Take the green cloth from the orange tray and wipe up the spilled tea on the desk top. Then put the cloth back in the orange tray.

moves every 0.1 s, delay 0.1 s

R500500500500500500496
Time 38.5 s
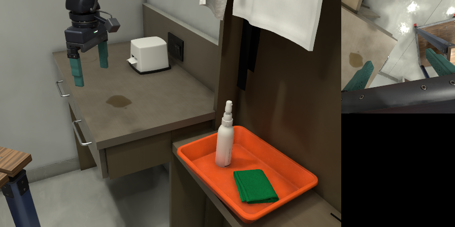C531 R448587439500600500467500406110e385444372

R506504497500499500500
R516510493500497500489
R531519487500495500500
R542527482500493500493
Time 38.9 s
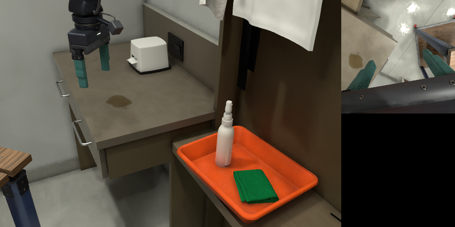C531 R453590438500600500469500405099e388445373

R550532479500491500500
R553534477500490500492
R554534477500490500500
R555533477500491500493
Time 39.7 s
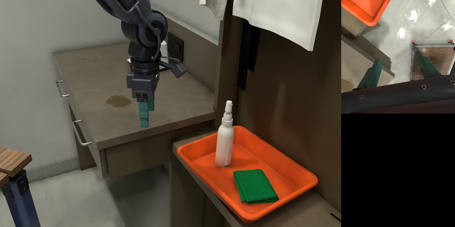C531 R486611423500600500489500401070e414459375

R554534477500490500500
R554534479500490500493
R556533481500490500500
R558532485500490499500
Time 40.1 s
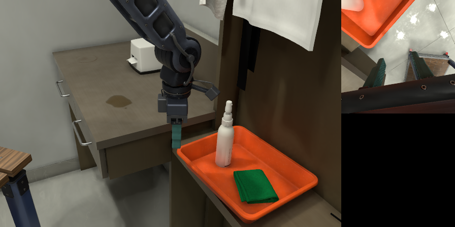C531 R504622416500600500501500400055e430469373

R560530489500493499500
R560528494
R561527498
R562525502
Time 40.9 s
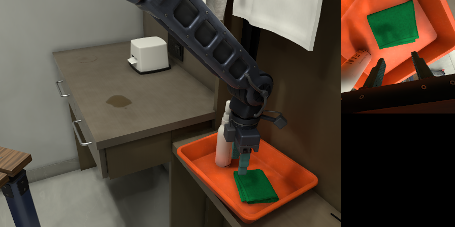C531 R545640414499600500509500400055e456500372

R529509506
hold
R505501501
hold
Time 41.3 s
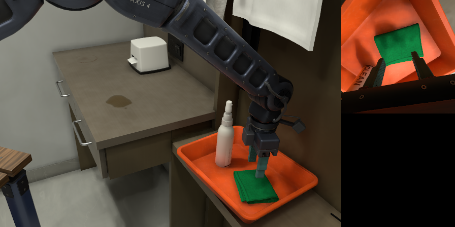C531 R555644415499600500509500400055e462512372

hold
R500502500
R500511499
R499520497
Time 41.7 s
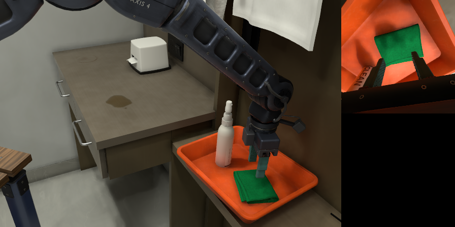C531 R555644415500600500509500400055e462512372

R499530496
R499532495499500499500
R499529496
R499522497
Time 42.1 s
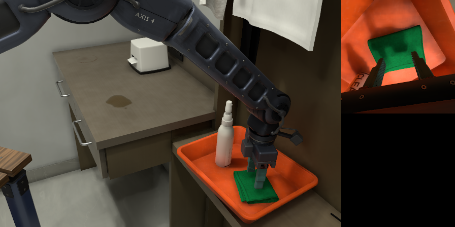C531 R555653414500600500509500400055e464517373

R499514499
R500508500
R500505500
R500505500500499500490
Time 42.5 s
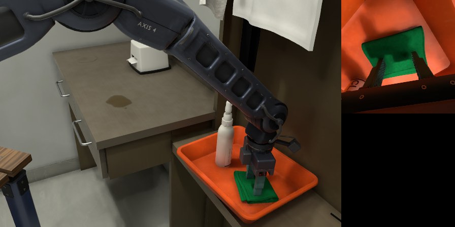C531 R555658414501600499509499400055e465520374

R500503500
hold
R499503499500500500497
hold
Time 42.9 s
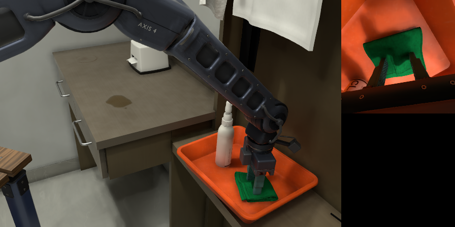C531 R555658414501600500509499400042e465521374

hold
R499503500500500501490
hold
hold
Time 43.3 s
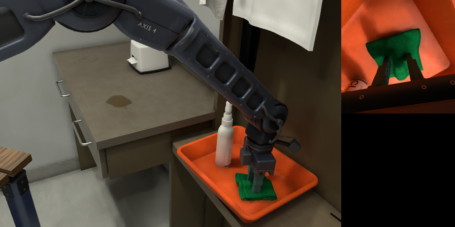C531 R555658413501600500509500400033e465520373

R500503500500500500500
R500504500500500500490
hold
R499504500500500500497
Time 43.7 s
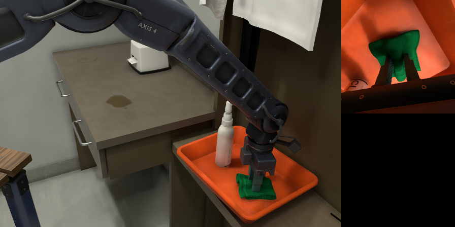C531 R555658413501600500509500400024e465521373

R499503500
R499503500500500500490
R499503500500500500490
R499504500500500500491
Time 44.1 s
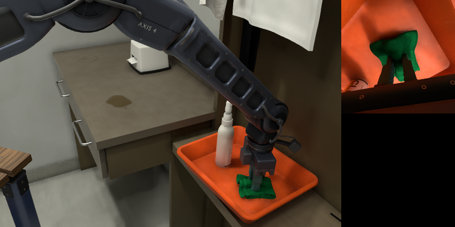C531 R555658413501600500509500400018e465520373

R499504500500500500491
R499504500500500501492
R499504500500500501492
R499504500500500501492
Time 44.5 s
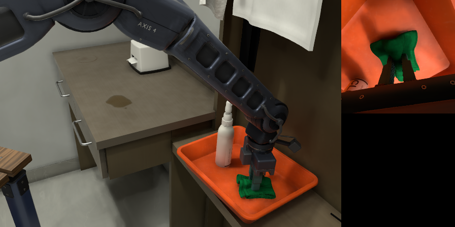C531 R555658413501600500509500400016e465521373

hold
hold
hold
hold
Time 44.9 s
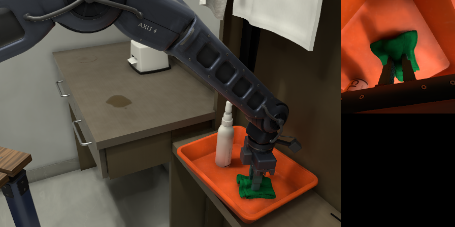C531 R555658413500600500509500400016e466521373

hold
R499490500
R497474499500501500500
R490455498
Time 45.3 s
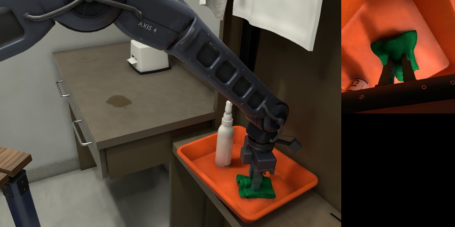C531 R555656413500600500509500400015e465520373

R481444497
R465445495
R451454493
R440466492
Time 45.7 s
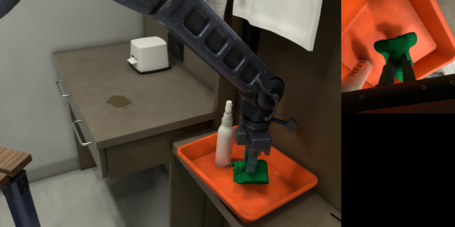C531 R547639412501600500509500400015e459505371

R435474494
R432479501
R432483509500500501500
R435486522
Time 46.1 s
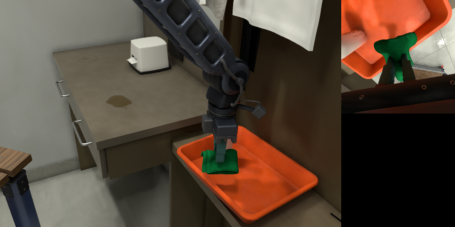C531 R523630412501600500509500400015e444482370

R440490534
R447494546
R454497553
R458500558
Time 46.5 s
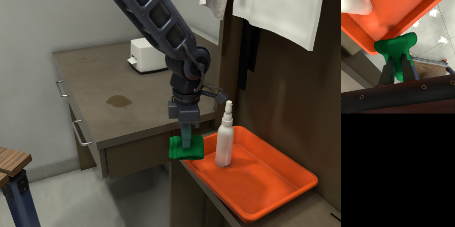C531 R506627423500600500509500400015e436476375

R460500560
R460500560
R461500560
R461500560
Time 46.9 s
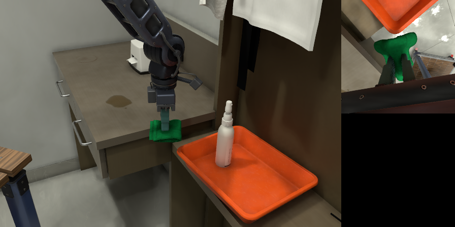C531 R493627443500600500509500400015e429476387

R461501560
R461501560
R461501560
R461501560
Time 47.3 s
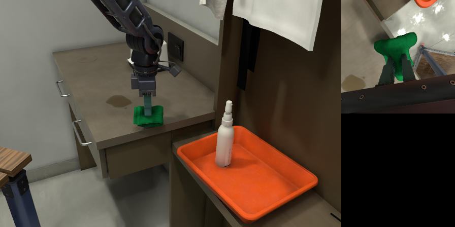C531 R480627463500600500509500400015e422478398

R461500561
R461500560
R461500560
R461501560
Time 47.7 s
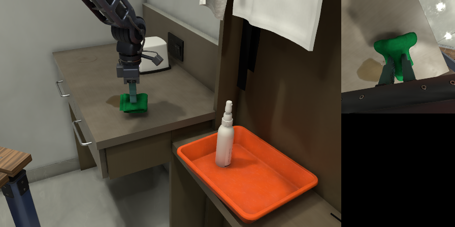C531 R467628484500600500509500400015e415481410

R461500560
R461501561
R461501560
R463503557
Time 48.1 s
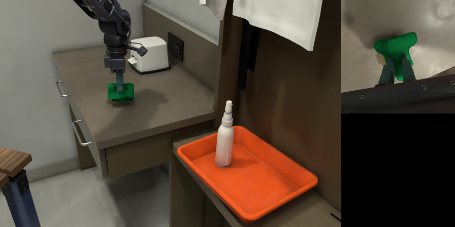C531 R454628504500600500509500400015e407487421

R466507551
R476515537
R485522523
R494519510
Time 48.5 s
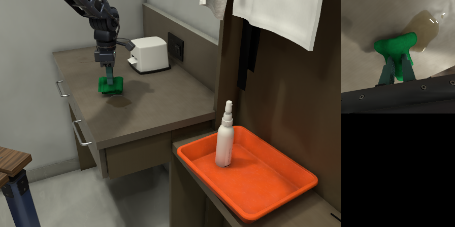C531 R443632521500600500509500400015e401496432

hold
hold
hold
hold
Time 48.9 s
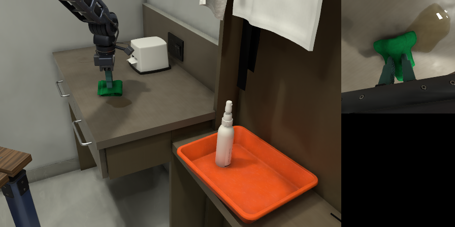C531 R442635522500600500509500400015e401498433

R500503499
R500507498
R500511498499500500500
R501513498
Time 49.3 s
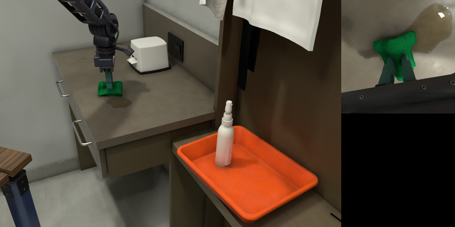C531 R442636522500600500509500400015e401498433

R501511496
R501508491
R501505483
R502502474
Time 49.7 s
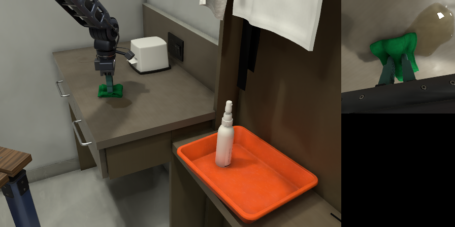C531 R443639521500600500509500400015e401500434

R503502467
R503502463
R503503461
R503503460
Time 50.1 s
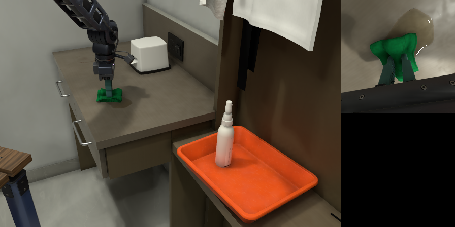C531 R443639510500600500509500400015e403494430

R503502460
R504502460
R509502466
R518503475
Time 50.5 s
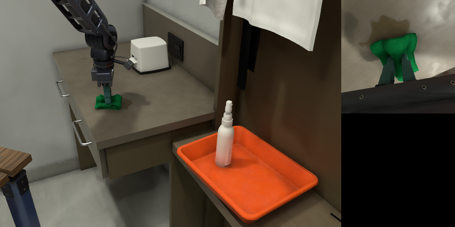C531 R444638498500600500509500400015e404488424

R520503492
R516502510
R507503526
R501503535
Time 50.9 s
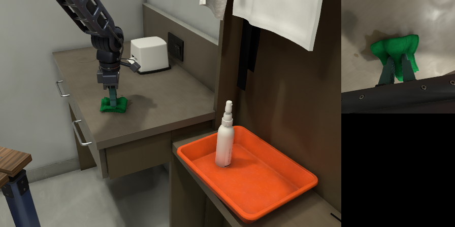C531 R450639496500600499509499400015e407487421

R498503538
R496503538
R496503538
R495503539
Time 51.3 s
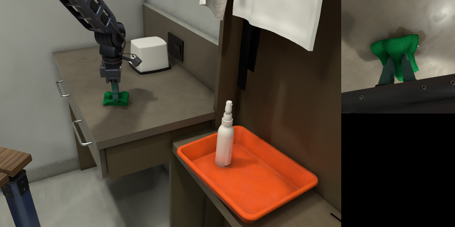C531 R450639508500600499509499400015e406493427

R499503537
R504503535
R511503522
R516502505
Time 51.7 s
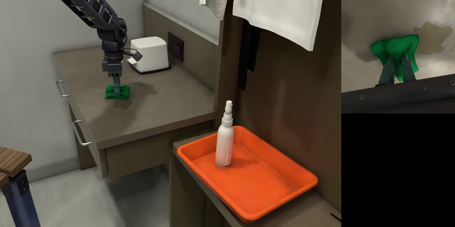C531 R450639520500600499509499400015e405501433

R516503485
R513503472
R508502464
R505503461
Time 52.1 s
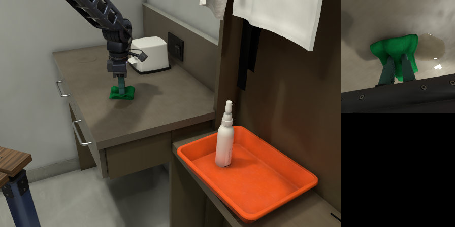C531 R454639516500600500509500400015e408501431

R504502460
R504503460
R504502460
R503503461
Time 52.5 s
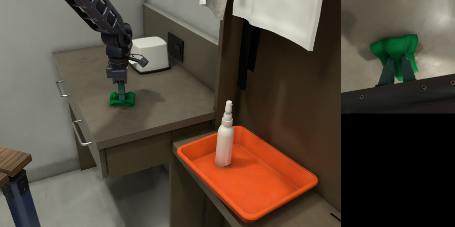C531 R456639503500600500509500400015e409494425

R508502465
R517503474
R520502490
R516502510
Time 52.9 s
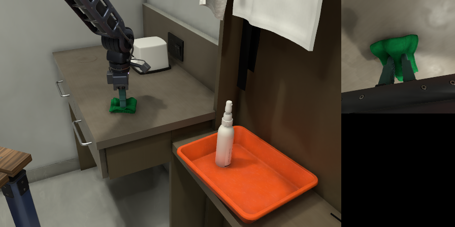C531 R460639493500600500509500400015e413490420

R508503525
R502503535
R498503538
R497503539
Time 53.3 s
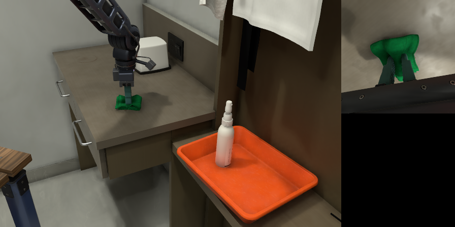C531 R462639502500600499509499400015e413495424

R495503539
R496502539
R498503535
R503503531
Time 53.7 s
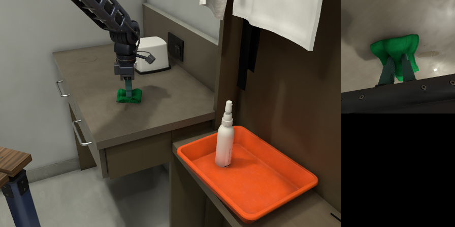C531 R461639514500600499509499400015e411502430

R510503517
R516502499
R517503480
R515503468
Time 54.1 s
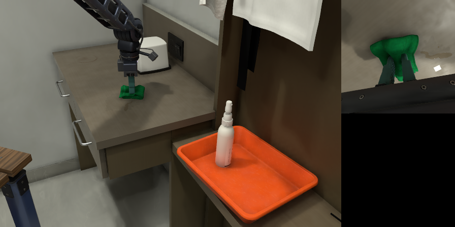C531 R464639518500600500509500400015e412506432

R510502463
R506502461
R505503460
R503503461
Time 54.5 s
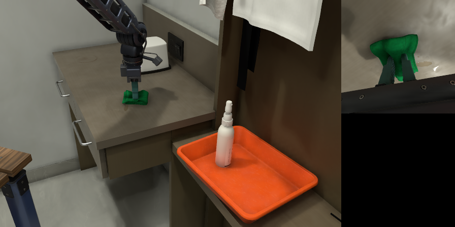C531 R467639506500600500509500400015e415500426

R504503464
R503502469
R502502478
R501503487
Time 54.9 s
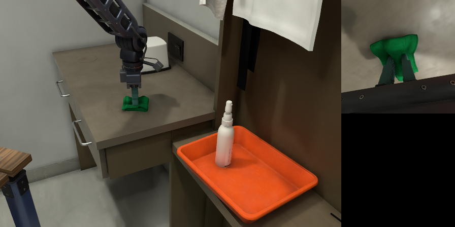C531 R468639495500600500509500400015e416494420

hold
hold
hold
R501489496
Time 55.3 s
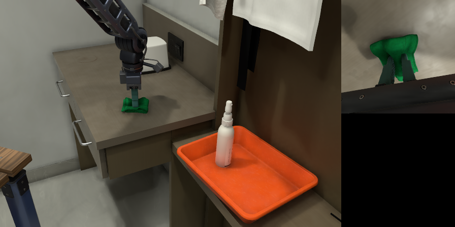C531 R468639494500600500509500400015e417493419

R504475492
R514465479
R524466465
R533477452
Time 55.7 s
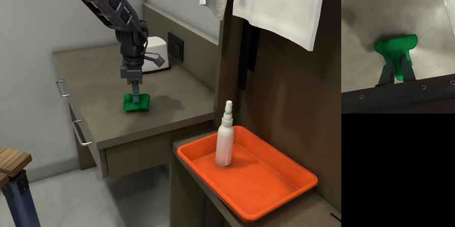C531 R471631490500600500509500400015e416489416

R537488444
R540495442
R540498440
R541498441
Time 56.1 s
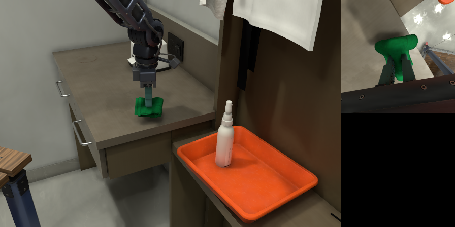C531 R483627471500600500509500400015e421482405

R540498441
R540499441
R540499441
R540499440
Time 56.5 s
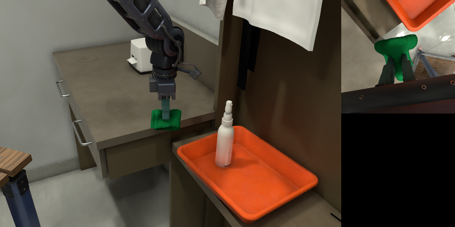C531 R496626451500600500509500400015e428480394

R540498441
R540498441
R541498442
R543500443
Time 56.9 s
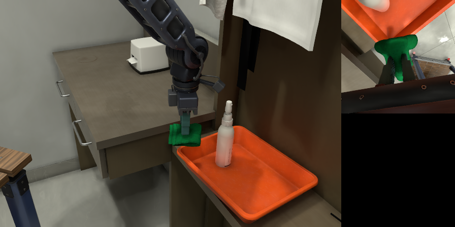C531 R510626431500600500509500400015e435479382

R546502446
R551507455
R557512467
R563518483
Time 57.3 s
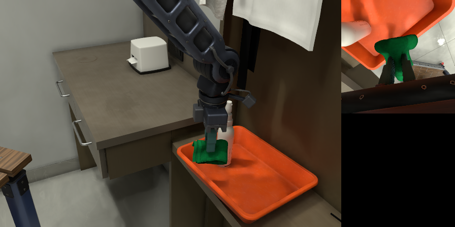C531 R525627414500600500509500400015e443482372

R565522495
R563529503
R556535506
R539544506
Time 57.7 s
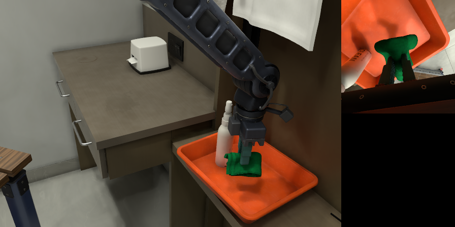C531 R547635411499600499509500400015e455497370

R522549504
R508545502
R502536501
R500526500
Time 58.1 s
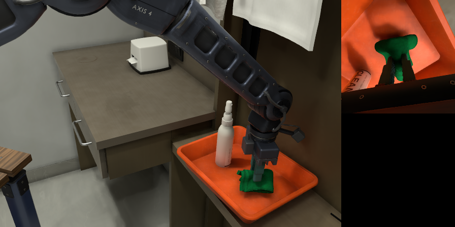C531 R555651412500600499509499400015e464516373

R500521500
R500514500
hold
hold
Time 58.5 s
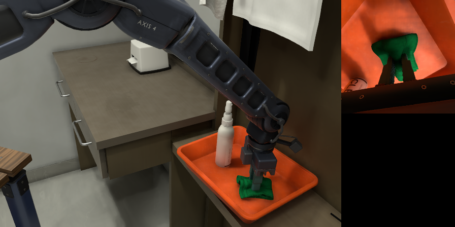C531 R555657413500600500509500400015e465520373

hold
R499501500
hold
R499501500500500500540
